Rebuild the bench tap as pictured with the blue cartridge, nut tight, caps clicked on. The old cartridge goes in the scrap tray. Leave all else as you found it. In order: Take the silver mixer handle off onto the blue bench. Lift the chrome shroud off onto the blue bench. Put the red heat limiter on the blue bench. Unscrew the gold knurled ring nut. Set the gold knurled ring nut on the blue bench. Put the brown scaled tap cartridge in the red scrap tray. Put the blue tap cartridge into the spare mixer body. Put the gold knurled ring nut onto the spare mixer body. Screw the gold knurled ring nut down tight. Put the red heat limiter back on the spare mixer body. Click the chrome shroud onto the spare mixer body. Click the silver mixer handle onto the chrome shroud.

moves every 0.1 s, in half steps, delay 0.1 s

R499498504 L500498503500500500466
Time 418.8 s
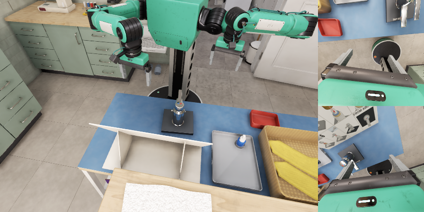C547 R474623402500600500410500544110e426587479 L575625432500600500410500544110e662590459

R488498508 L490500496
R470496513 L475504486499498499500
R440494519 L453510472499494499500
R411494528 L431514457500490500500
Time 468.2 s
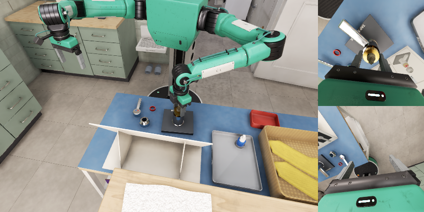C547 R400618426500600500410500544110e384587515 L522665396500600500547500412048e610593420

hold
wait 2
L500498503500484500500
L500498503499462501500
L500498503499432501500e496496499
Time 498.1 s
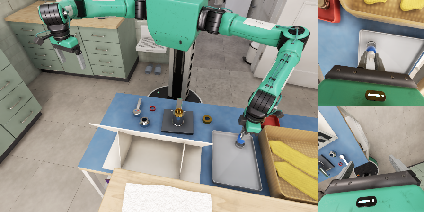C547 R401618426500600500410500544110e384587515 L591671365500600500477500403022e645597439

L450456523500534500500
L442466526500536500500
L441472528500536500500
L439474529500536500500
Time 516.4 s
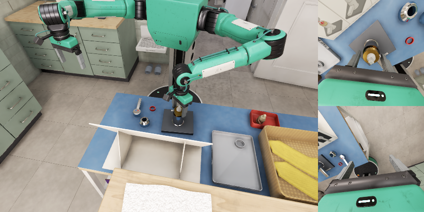C547 R400618426500600500410500544110e384587515 L522665396500600500435500576062e611591420

L499498501499394501500
L500498503499394501500e493492499
L503498503500392500500
L501496501500392500500
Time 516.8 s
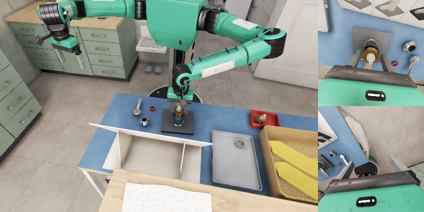C547 R400618426500600500410500544110e384587515 L522665396500600500400500507062e610590420

L500498503499394501500e493494499
L500498503499394501500
L500498503499392501500e493492499
L501498501500400500500
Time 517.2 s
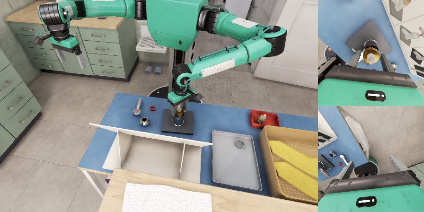C547 R400618426500600500410500544110e384587515 L522665396500600500425500434062e610588420

L500498500500416500500
L500498500500442500500
hold
L500498503499494499500
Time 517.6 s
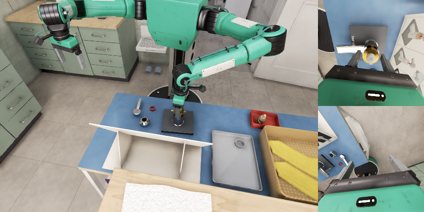C547 R400618426500600500410500544110e384587515 L522665396500600501477501403062e609587420

hold
hold
hold
L500498503499500501471
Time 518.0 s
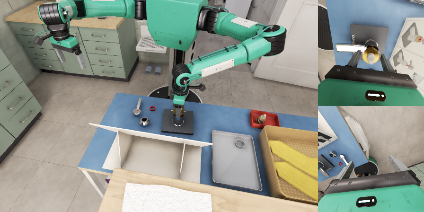C547 R400618426500600500410500544110e384587515 L522665396501600500480500402062e609587420

hold
hold
L501496501
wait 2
L501496501500516500500e493494499
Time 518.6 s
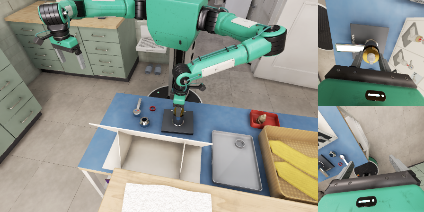C547 R400618426500600500410500544110e384587515 L522665396500600500480500402047e609587420

L501496501500536500500
L501496501501566499500
L501496501501592499500
L501496501501606499500e497508497
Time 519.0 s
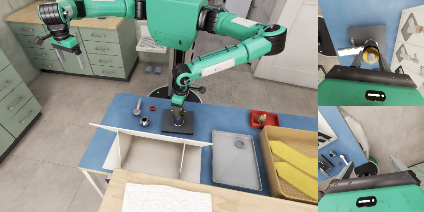C547 R400618426500600500410500544110e384587515 L522665396500600500455500411047e609587420

L501498501501608499500
L501498501501608499500
L501498501501606499500e494504498
L500498503501606499500
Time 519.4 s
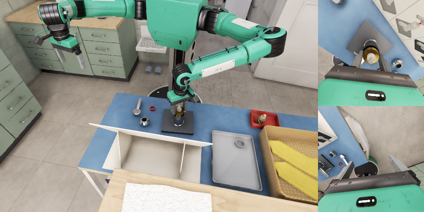C547 R400618426500600500410500544110e384587515 L522665396500600500405500469047e610590420

L500498503501608499500
L500498503501608499500e493508496
L501498501500608497500
L501498501499608499500
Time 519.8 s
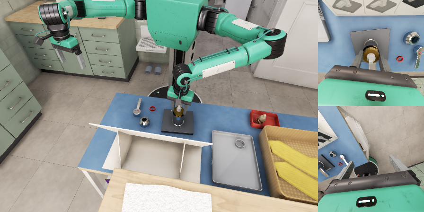C547 R400618426500600500410500544110e384587515 L522665396499600500411499546047e611591420

L500498503499608499500e494506498
L500498503500608497500
L500498503500606497500
L500498503500608500500e494504498
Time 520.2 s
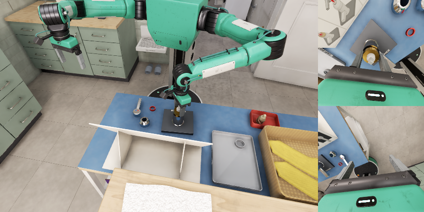C547 R400618426500600500410500544110e384587515 L522665396500600500471500596047e611592420

L500498503500608500500
L500498503500608500500
L500498503500608500500e499506499
L500498503500608500500
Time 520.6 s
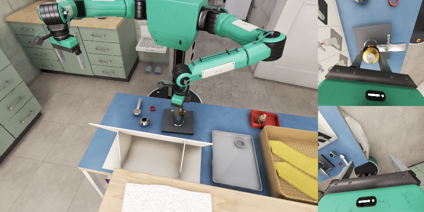C547 R400618426500600500410500544110e384587515 L522665396500600500548500587047e611593420

L500498503501606499500
L500498503501606499500e494504498
L500498503501608499500
L500498503501608499500
